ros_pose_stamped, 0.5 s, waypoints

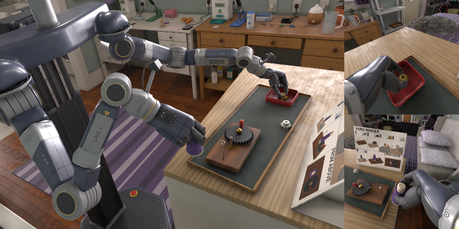R 506 -34 206, 6 51 -86, 99 -13 0, 28, tips 17 25 124, 23 68 126, 4 68 125, -10 43 56, -22 41 51. L 625 540 35, 48 -22 -85, -41 -91 1, 10, tips 15 -29 124, 15 -62 126, 7 -45 62, -10 -43 56, -22 -42 50. Base. Camera 791 -503 655, -49 66 -57, 85 52 -12
right_pose: {position: {x: 0.5056, y: -0.0340, z: 0.2063}, orientation: {x: -0.723, y: -0.637, z: -0.199, w: 0.176}}
right_gripper: {position: 0.0276}
right_thumb: {thumb_x: 0.0167, thumb_y: 0.0253, thumb_z: 0.1237}
right_index: {index_x: 0.0234, index_y: 0.0677, index_z: 0.1256}
right_middle: {middle_x: 0.0041, middle_y: 0.0680, middle_z: 0.1250}
right_ring: {ring_x: -0.0101, ring_y: 0.0431, ring_z: 0.0557}
right_little: {little_x: -0.0218, little_y: 0.0415, little_z: 0.0508}
left_pose: {position: {x: 0.6248, y: 0.5403, z: 0.0354}, orientation: {x: 0.940, y: -0.200, z: 0.268, w: 0.061}}
left_gripper: {position: 0.0100}
left_thumb: {thumb_x: 0.0152, thumb_y: -0.0285, thumb_z: 0.1241}
left_index: {index_x: 0.0152, index_y: -0.0623, index_z: 0.1257}
left_middle: {middle_x: 0.0066, middle_y: -0.0448, middle_z: 0.0619}
left_ring: {ring_x: -0.0100, ring_y: -0.0434, ring_z: 0.0557}
left_little: {little_x: -0.0220, little_y: -0.0420, little_z: 0.0504}
base: {forward: 0.0000, left: 0.0000, turn_left: 0.000}

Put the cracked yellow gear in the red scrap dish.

right_pose: {position: {x: 0.5055, y: -0.0341, z: 0.2065}, orientation: {x: -0.723, y: -0.637, z: -0.199, w: 0.176}}
right_gripper: {position: 0.0124}
right_thumb: {thumb_x: 0.0198, thumb_y: 0.0683, thumb_z: 0.1037}
right_index: {index_x: 0.0202, index_y: 0.0422, index_z: 0.1155}
right_middle: {middle_x: 0.0051, middle_y: 0.0498, middle_z: 0.1178}
right_ring: {ring_x: -0.0104, ring_y: 0.0425, ring_z: 0.0558}
right_little: {little_x: -0.0211, little_y: 0.0407, little_z: 0.0516}
left_pose: {position: {x: 0.6245, y: 0.5402, z: 0.0348}, orientation: {x: 0.940, y: -0.200, z: 0.269, w: 0.061}}
left_gripper: {position: 0.0238}
left_thumb: {thumb_x: 0.0151, thumb_y: -0.0192, thumb_z: 0.1243}
left_index: {index_x: 0.0153, index_y: -0.0737, index_z: 0.1258}
left_middle: {middle_x: 0.0066, middle_y: -0.0438, middle_z: 0.0689}
left_ring: {ring_x: -0.0100, ring_y: -0.0424, ring_z: 0.0587}
left_little: {little_x: -0.0220, little_y: -0.0410, little_z: 0.0534}
base: {forward: 0.0001, left: 0.0000, turn_left: 0.000}
